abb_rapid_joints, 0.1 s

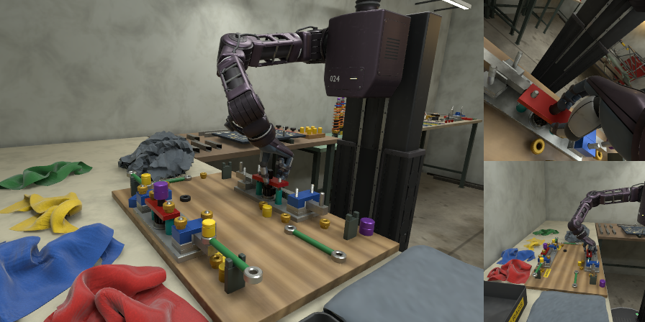R joints 85 7 -120 76 129 -76 -123, 384 13 91, -1 -1 -100, -100 3 1, 29, tips 12 18 104, 20 59 105, 6 59 105, -9 36 47, -18 35 43. Torso joints 731. Base. Camera 879 545 319, -58 -78 -25, -81 59 3
MoveAbsJ [85.2,7.1,-120.4,76.2,129.3,-76.3,-123.0], vmax, fine, tool0;
g_MoveTo 28.6;
Set_thumb [12.5,17.8,104.3];
Set_index [19.6,58.8,105.4];
Set_middle [5.9,59.3,105.2];
Set_ring [-8.6,35.9,47.1];
Set_little [-18.2,35.1,42.6];
Set_torso [730.8];
Set_base [0.0,0.0,0.0];

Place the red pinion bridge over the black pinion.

MoveAbsJ [84.1,6.7,-120.8,75.1,128.8,-75.9,-123.6], vmax, fine, tool0;
g_MoveTo 14.1;
Set_thumb [14.6,39.7,97.6];
Set_index [18.8,48.3,103.0];
Set_middle [4.5,49.1,101.3];
Set_ring [-8.9,35.3,46.9];
Set_little [-17.8,35.1,42.5];
